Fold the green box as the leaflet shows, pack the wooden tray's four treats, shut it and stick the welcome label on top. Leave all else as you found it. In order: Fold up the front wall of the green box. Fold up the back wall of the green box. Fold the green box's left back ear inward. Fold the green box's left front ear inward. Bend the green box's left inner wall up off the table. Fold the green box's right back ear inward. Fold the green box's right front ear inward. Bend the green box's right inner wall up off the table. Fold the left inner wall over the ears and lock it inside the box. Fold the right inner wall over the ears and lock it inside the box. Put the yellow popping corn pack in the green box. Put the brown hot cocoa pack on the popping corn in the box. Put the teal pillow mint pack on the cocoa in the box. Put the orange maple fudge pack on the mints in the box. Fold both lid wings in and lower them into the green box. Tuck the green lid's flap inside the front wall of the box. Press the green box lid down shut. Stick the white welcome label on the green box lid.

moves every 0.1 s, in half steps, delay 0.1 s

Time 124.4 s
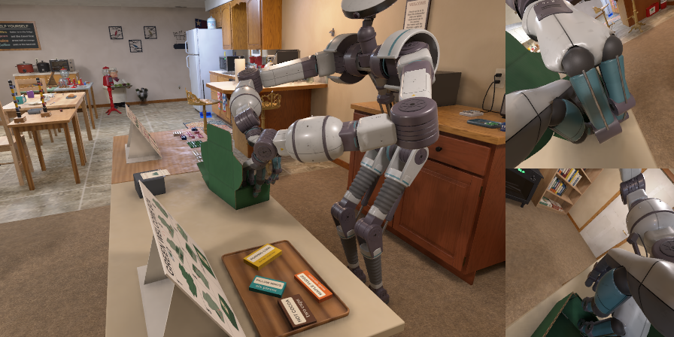C520 R509617551490596472570487430024t520536653i530580654m506580654e492538689 L496628547499600500558501419004t522451651i530428654m506425652e607547477

hold
R498526496 Lt504474489
Rt504499501
Rt504498501
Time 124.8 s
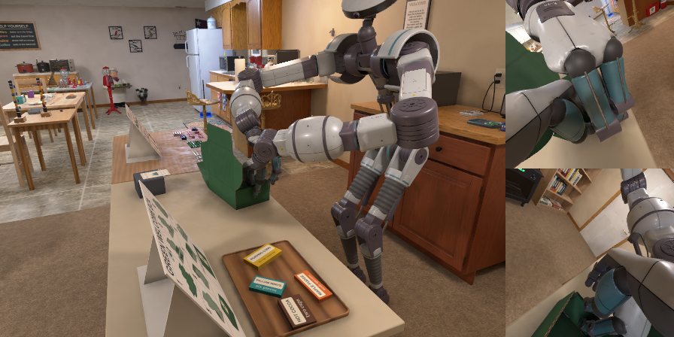C520 R509617551490596473570487430023t520537652i530580654m506580654e492538689 L496628547499600500558501419004t521451651i530428654m506425652e607547477

hold
R498534496t505498502e504520496
R498542496t505498502
R500542496
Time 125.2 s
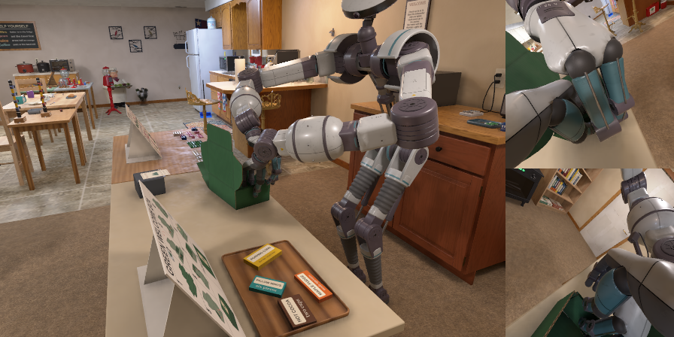C520 R508618551489596472570488430022t520537652i530580654m506580654e492537689 L496628547499600500558500419004t521451652i530428654m506425652e607547477

Rt506496502
hold
L500512502
R502502498t500506499
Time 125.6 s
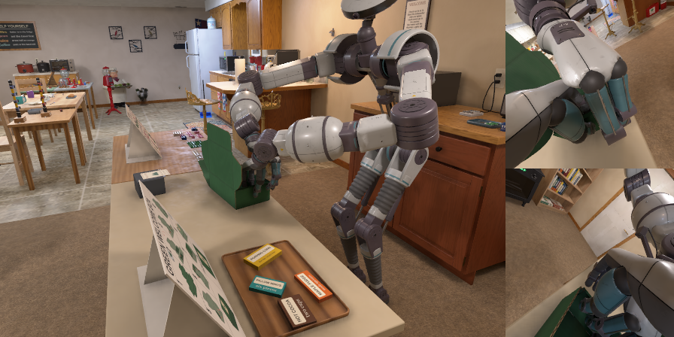C520 R508622551491596473570487430030t526529655i530580654m506580654e493540689 L496628547500600500558500418004t522451652i530428654m506425652e607547477

Rt498508499
Rt498509498
R496496500500504498500t497510498
R488484504500512498500t497511498
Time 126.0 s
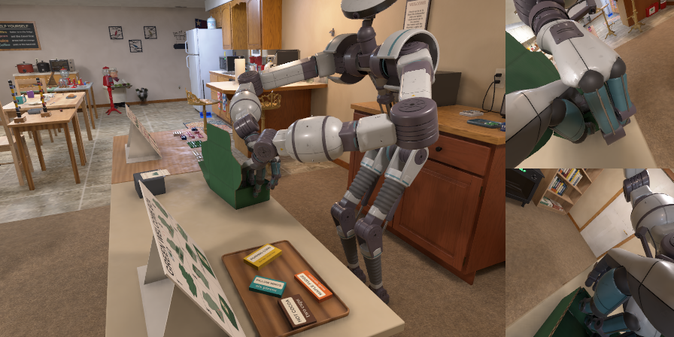C520 R508622551491596472570486430029t525530655i530580654m506580654e493540689 L496628547500600500558500418004t522450652i530428654m506424652e607547477

R486468506500514500500t497510498
R492454504t497508498
R502458494
R508476482t499499500e496482486
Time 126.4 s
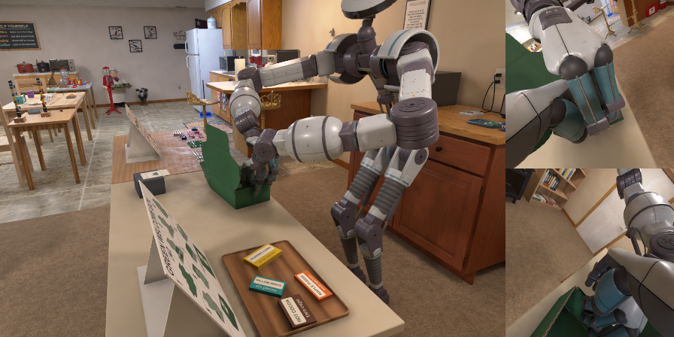C520 R506615552489596473565486425019t521540653i530580654m506580654e492535691 L496628547500600500558500418004t522450652i530428654m506424652e607547477

R510496480t500496501e498490480
R506508488t500495501e500500488 Lt505474489i499514495m500506498
R502518498e502510498
R498520502e502512500
